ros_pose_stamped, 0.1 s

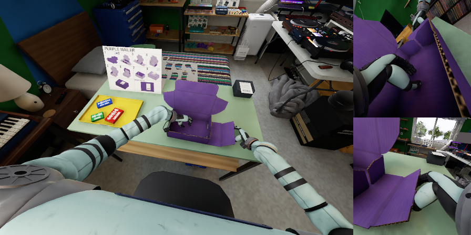R 448 -231 20, 19 58 -79, 98 -17 11, 64, tips 13 1 105, 17 78 105, 3 78 105. L 472 25 19, 7 -26 -96, -37 89 -27, 23, tips 13 -21 104, 18 -57 106, 3 -57 105. Base. Head 10 52. Camera 90 12 641, 57 11 -82, 17 -98 -1
right_pose: {position: {x: 0.4484, y: -0.2314, z: 0.0204}, orientation: {x: -0.712, y: -0.623, z: -0.280, w: 0.165}}
right_gripper: {position: 0.0645}
right_thumb: {thumb_x: 0.0129, thumb_y: 0.0008, thumb_z: 0.1046}
right_index: {index_x: 0.0174, index_y: 0.0779, index_z: 0.1049}
right_middle: {middle_x: 0.0035, middle_y: 0.0780, middle_z: 0.1050}
left_pose: {position: {x: 0.4718, y: 0.0248, z: 0.0195}, orientation: {x: -0.194, y: 0.972, z: -0.135, w: 0.010}}
left_gripper: {position: 0.0235}
left_thumb: {thumb_x: 0.0127, thumb_y: -0.0213, thumb_z: 0.1038}
left_index: {index_x: 0.0175, index_y: -0.0573, index_z: 0.1057}
left_middle: {middle_x: 0.0033, middle_y: -0.0573, middle_z: 0.1053}
base: {forward: 0.0000, left: 0.0000, turn_left: 0.000}
head: {pan: 0.176, tilt: 0.906}

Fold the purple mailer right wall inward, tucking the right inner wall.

right_pose: {position: {x: 0.4504, y: -0.2113, z: 0.0179}, orientation: {x: -0.712, y: -0.623, z: -0.279, w: 0.164}}
right_gripper: {position: 0.0646}
right_thumb: {thumb_x: 0.0130, thumb_y: 0.0007, thumb_z: 0.1043}
right_index: {index_x: 0.0174, index_y: 0.0768, index_z: 0.1059}
right_middle: {middle_x: 0.0034, middle_y: 0.0778, middle_z: 0.1050}
left_pose: {position: {x: 0.4713, y: 0.0251, z: 0.0117}, orientation: {x: -0.192, y: 0.972, z: -0.138, w: 0.011}}
left_gripper: {position: 0.0321}
left_thumb: {thumb_x: 0.0116, thumb_y: -0.0121, thumb_z: 0.1055}
left_index: {index_x: 0.0170, index_y: -0.0576, index_z: 0.1057}
left_middle: {middle_x: 0.0034, middle_y: -0.0567, middle_z: 0.1054}
base: {forward: 0.0001, left: 0.0000, turn_left: 0.000}
